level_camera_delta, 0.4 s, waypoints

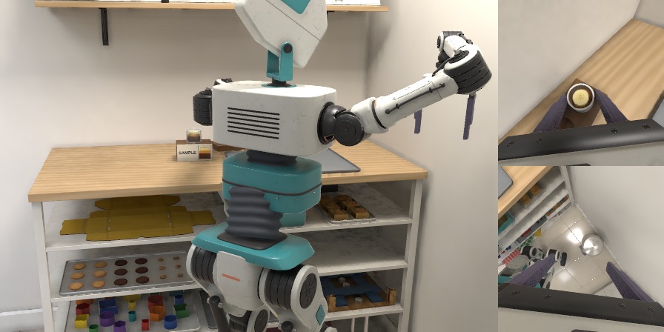R 570 326 1556, 0 100 0, 84 0 -55, 128. L 132 510 2375, 28 79 55, 89 0 -46, 71. Base. Camera 560, 0 27 96, 100 -1 0

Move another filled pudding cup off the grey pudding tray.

R500500500 L500481500500500500500 B500500500
